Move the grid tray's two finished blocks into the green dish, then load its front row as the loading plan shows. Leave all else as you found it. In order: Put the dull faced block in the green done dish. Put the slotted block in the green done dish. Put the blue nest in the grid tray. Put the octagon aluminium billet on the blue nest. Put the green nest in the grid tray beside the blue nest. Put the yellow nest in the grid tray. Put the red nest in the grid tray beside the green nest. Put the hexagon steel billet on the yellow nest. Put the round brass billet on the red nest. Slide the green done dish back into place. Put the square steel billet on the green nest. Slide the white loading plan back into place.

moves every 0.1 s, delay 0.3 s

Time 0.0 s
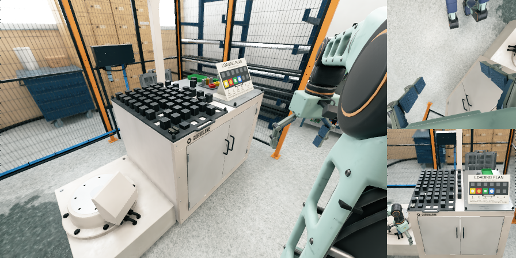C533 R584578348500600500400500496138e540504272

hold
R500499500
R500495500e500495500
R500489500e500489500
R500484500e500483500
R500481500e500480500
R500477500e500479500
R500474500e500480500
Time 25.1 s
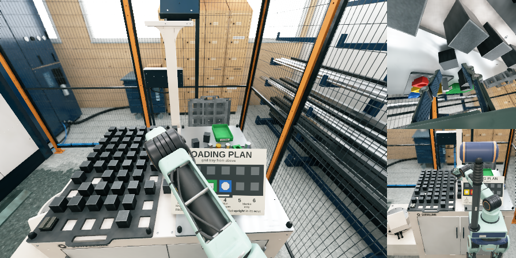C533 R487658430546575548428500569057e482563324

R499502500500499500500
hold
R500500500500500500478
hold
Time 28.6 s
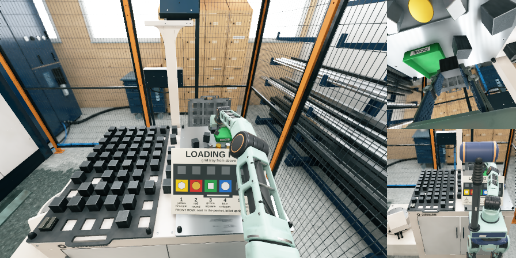C533 R537642476496575566400500494044e543577342

hold
hold
hold
R500497499
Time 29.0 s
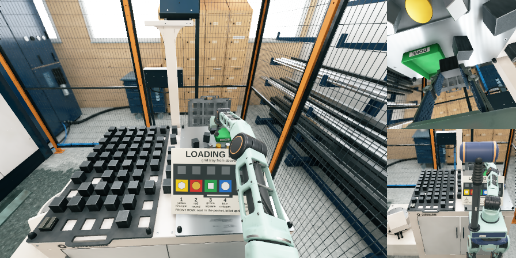C533 R537643477496574567400500494044e543579343

hold
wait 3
B500496500
B499488500
B498480500
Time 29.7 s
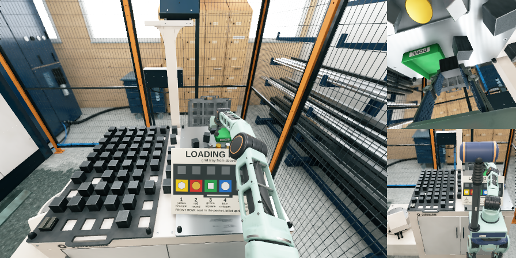C533 R537643477496574567400500494044e543578343

B498474500
B498470500
B498469500
B498472500
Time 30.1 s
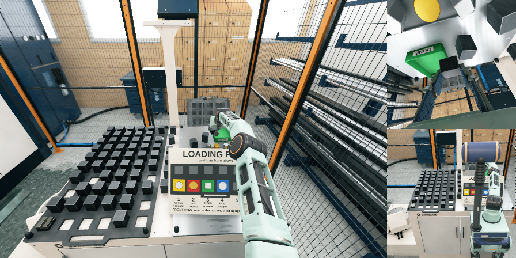C533 R537643477496574567400500494044e543578343

B498476500
B499482500
B499490500
hold
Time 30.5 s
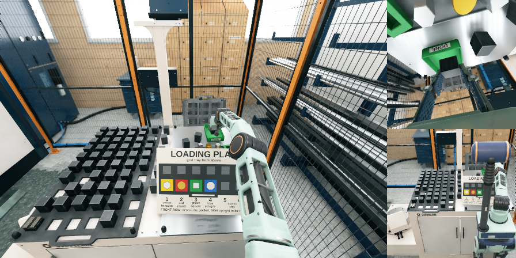C533 R537643477496574567400500494044e542578343

hold
hold
hold
hold
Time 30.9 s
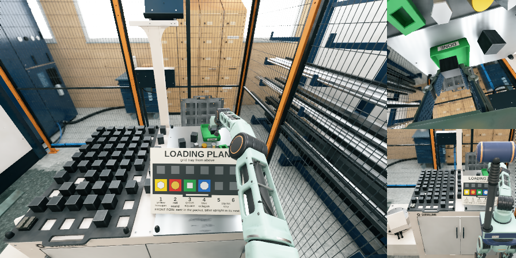C533 R537643477496574567400500494044e542578343

hold
hold
R500500501502500500500
R499503504505500500500
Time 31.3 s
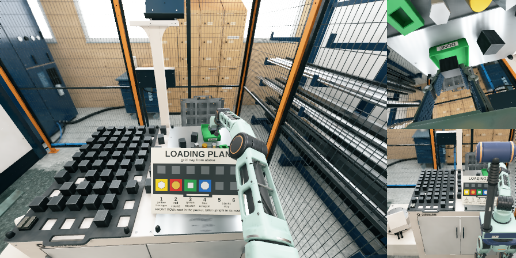C533 R537643477496574567400500494044e543578343

R498508509509500501500
R498511513512500501500
R498514511512499501500
R498514508509499501500
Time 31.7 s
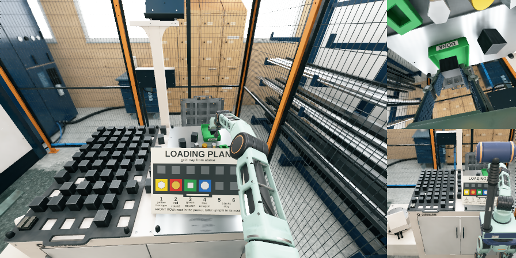C533 R537644478496571571400500494044e543578343

R499513503
R500511498
R500506489497500499500
R501501481494500499500
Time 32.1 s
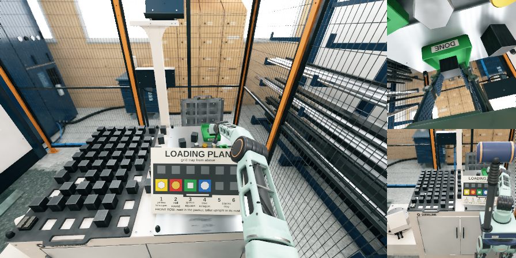C533 R536651483495559580400500494044e544582343

R502499477492500499500
R502499477491500500500
R502499478492500500500
R501498480493500499500
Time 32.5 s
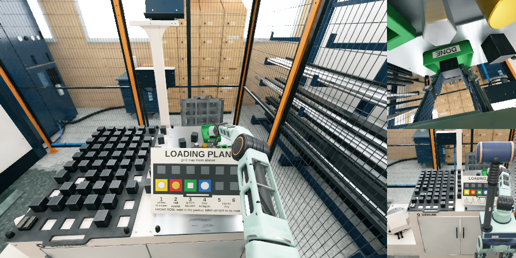C533 R536654478495564577400500494044e545579343

R501498484494500499500
R500498490
R500497496499500500500
R500498498
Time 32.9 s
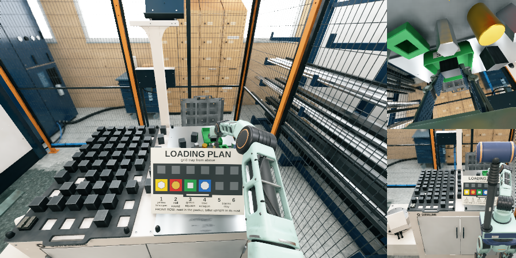C533 R537654469496573568400500494044e546570340

R500498499
hold
R500498500
R500498504
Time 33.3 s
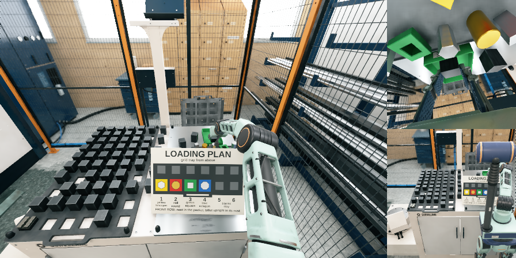C533 R537654467496574567400500494044e547568340

R499498509
R498501513
R499506513
R500511508
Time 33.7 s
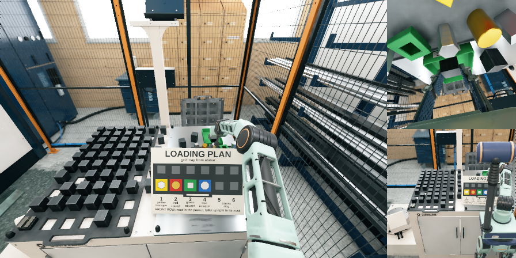C533 R537655469496575567400500494044e546569340

R500512502
R500511500
R500508499
R500503499
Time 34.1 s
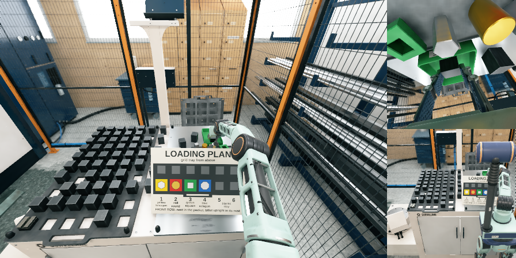C533 R536659473496575567400500494044e544579343

R500501499
hold
hold
R500498499
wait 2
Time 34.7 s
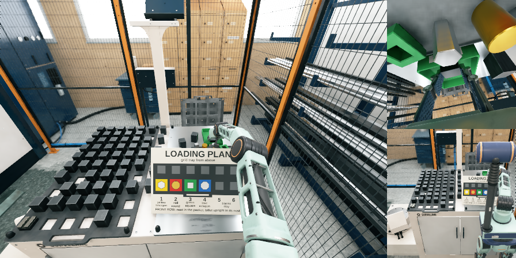C533 R536662473496574567400500494044e544582343

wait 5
R500499500500500500512
hold
hold
hold
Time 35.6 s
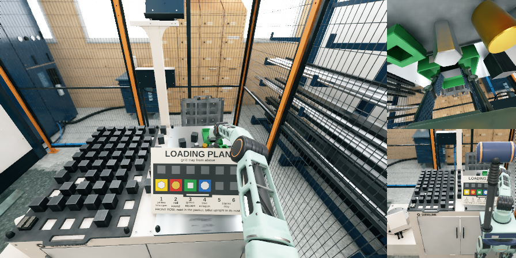C533 R536661473496574567400500494044e544581343

R500501499
R500500496
R501498492501500501500
R501493488502500501500
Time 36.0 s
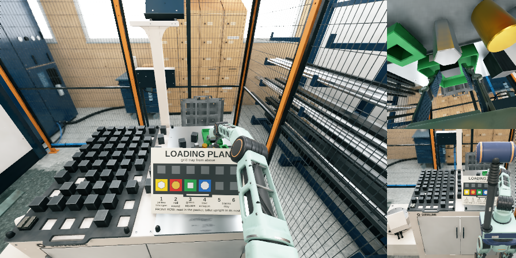C533 R536661473496574567400500494057e544582343

R502491485502500500500
R501491487
R501494491501500500500
hold
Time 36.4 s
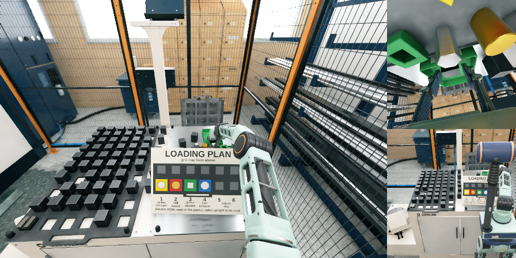C533 R536660470495573568400500494057e546575342

R500500498
hold
R500500500500500500463
hold
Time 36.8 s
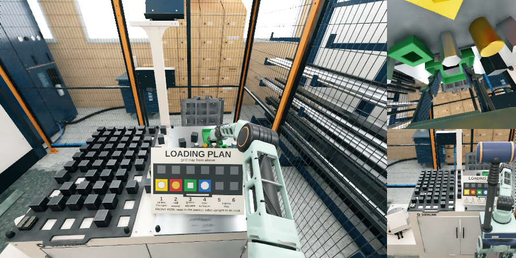C533 R537657466496572570400500494057e546567340

hold
hold
hold
hold
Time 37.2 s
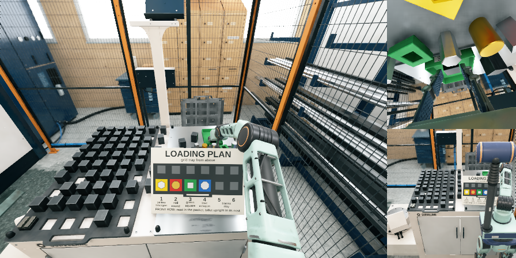C533 R537657466496572570400500494043e546567340

hold
R499502502
R499503505
R499503509
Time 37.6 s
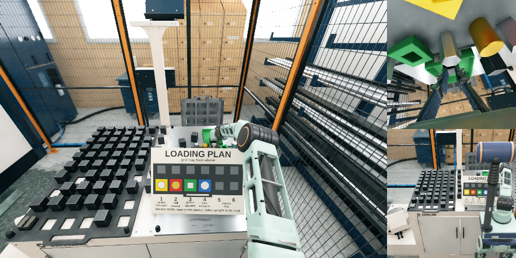C533 R537657466496572570400500494020e546567340

R500502513
R499503514
R499502514
R499501515
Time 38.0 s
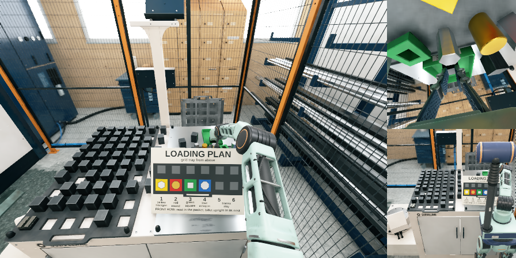C533 R537658469496572570400500494020e546570341

R499500515
R499501511500500500500
R499501507
R500501505
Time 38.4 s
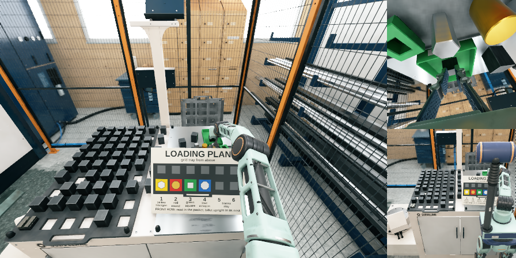C533 R536658475496572569400500494020e545580343

hold
hold
R499496501
R495491499
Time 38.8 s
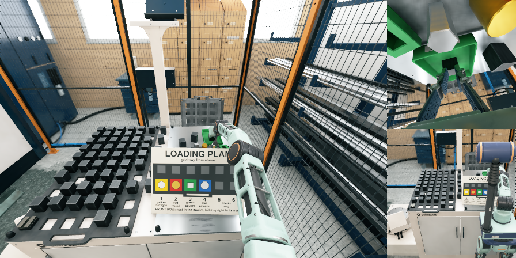C533 R536658478496572569400500494020e542586344

R485485493500500500500
R474482486498500500540
R464483481496500499540
R457487478494500499540
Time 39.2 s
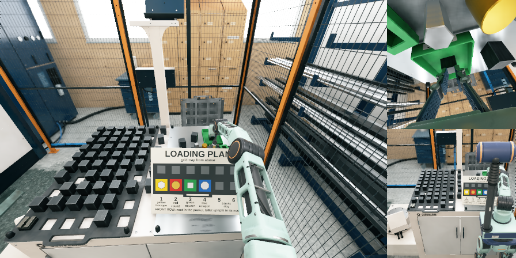C533 R534656477496572569400500494020e542584344

R454489476494500500532
R453491476495500500500
R453492476
R452494476497500499500
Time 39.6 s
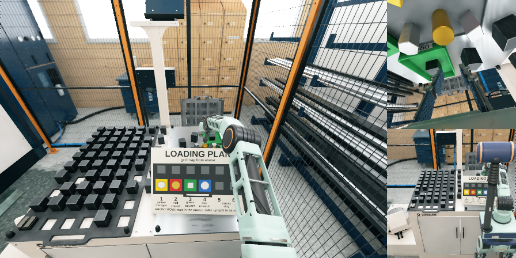C533 R518649469496576565400500494051e535569342

R452494476
R452495476498501500500e473485489
R452496475e473487488
R453496475
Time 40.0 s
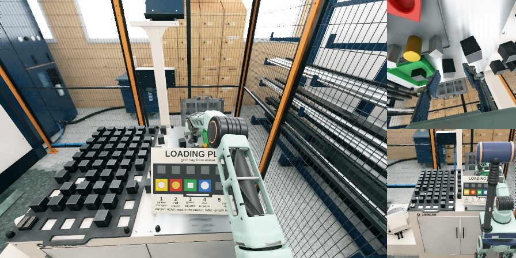C533 R496646458496579562400500494063e523558338

R452496474
R454496474
R455497473
R455497471
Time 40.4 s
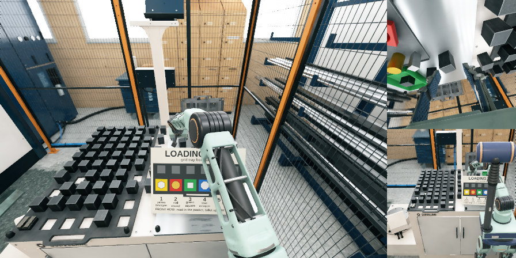C533 R475643447497579561400500494063e510551332

R455497469
R457497469500501499500
R458498468501501500500
R457497467502500500500
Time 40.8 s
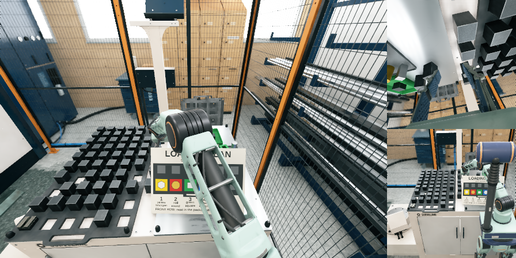C533 R455642435496579561400500494063e496547325

R459498466502500500500
R461498465502501500500
R462499463502501500500
R462498462503500500500
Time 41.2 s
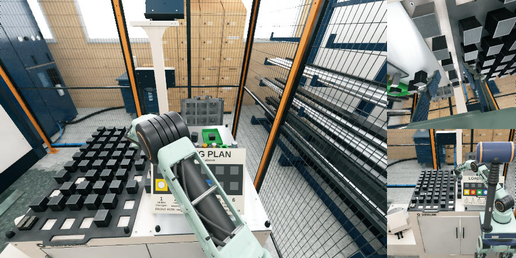C533 R436641421497578562400500495063e483545315

R463498461503500500500e478499472
R465499461503501500500e480501474
R465499460
R466500459501500499500
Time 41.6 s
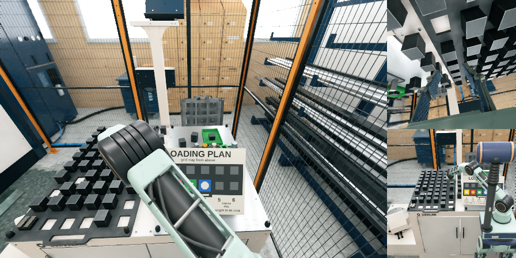C533 R419640404497576565400500496063e472544302

R468500457
R469501456
R470501457
R470501456
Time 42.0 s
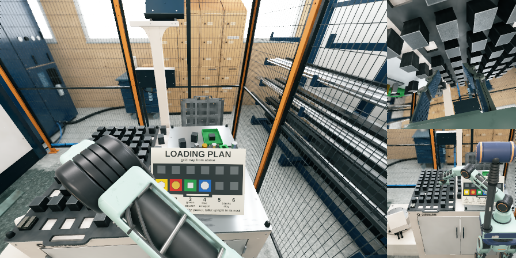C533 R403640386498574568400500496063e464545291

R470501456500501500500
R470502456
R470503456
R470503456499500500500
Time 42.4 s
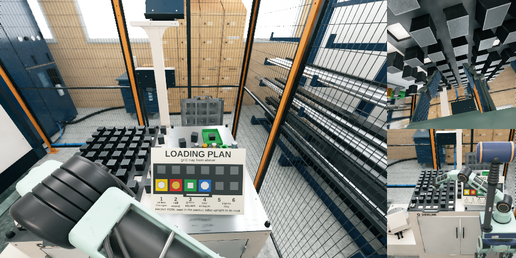C533 R390640367498574567400500497063e458546280

R470505456
R471507458
R476509464
R481510472
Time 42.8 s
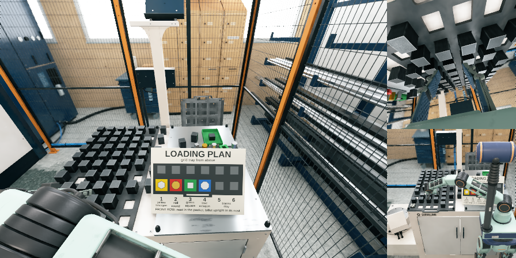C533 R376641347498574567400500497063e452552272

R489510485
R495509494
R499505499
hold
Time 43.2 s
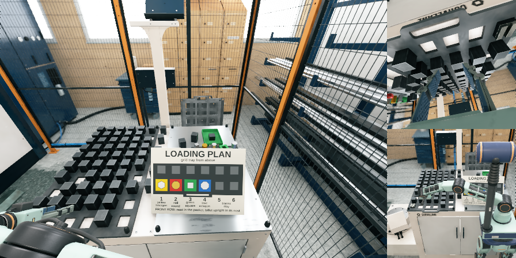C533 R366645333499574567400500497063e447561265

hold
hold
hold
hold
hold
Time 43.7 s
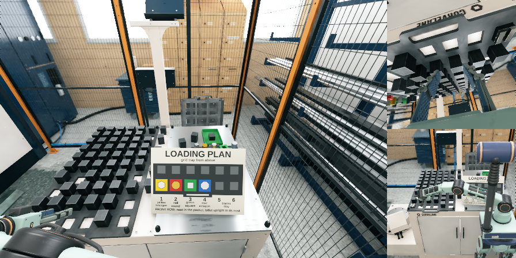C533 R366647332498574567400500497063e446563265

R500501501
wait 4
B500503500
B500509500
B500515500
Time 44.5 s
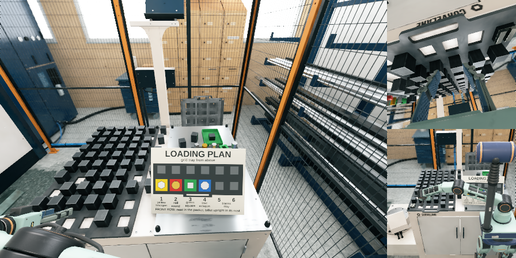C533 R366647332498574567400500497063e446564265

B501520500
B501525501
R500500500 B501529501
B501532500
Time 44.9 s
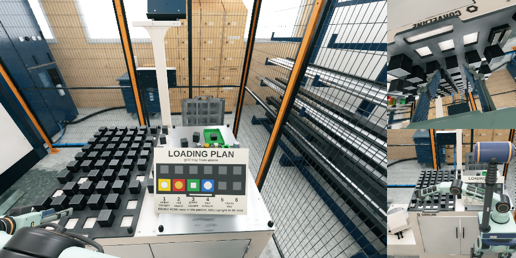C533 R366647332498574567400500497063e447563265

B501534500
B500535501
B500535501
B501533500
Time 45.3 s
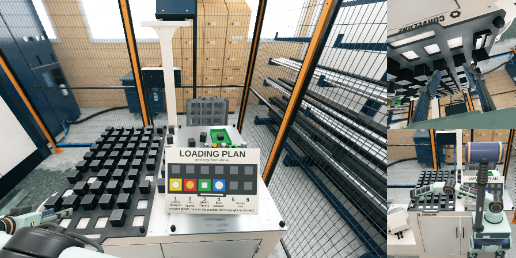C533 R366647332498574567400500497063e448563265

B501530500
B501527501
B501523501
B500518500
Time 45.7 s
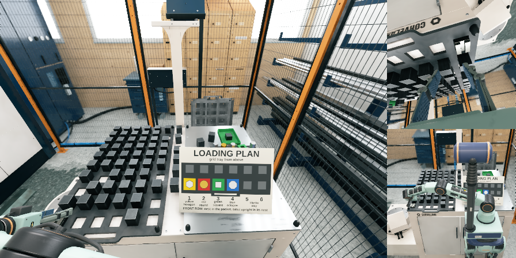C533 R366647332498574567400500497063e448563265

B500512500
B500506500
hold
hold
